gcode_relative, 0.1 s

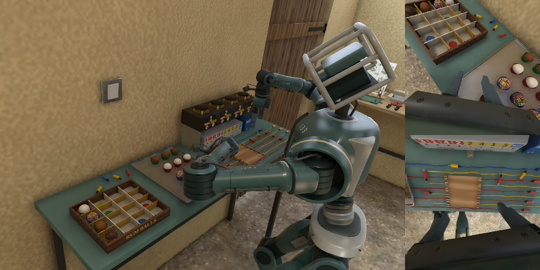R 357 -302 177, 0 -1 -100, 0 -100 1, 110. L 467 170 76, 61 28 -74, 43 -90 1, 43. Base. Camera 51 992 731, 36 -82 -45, -89 -45 10

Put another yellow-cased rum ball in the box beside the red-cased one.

T2 G91 G1 X-3.8 Y-17.8 Z-2.0
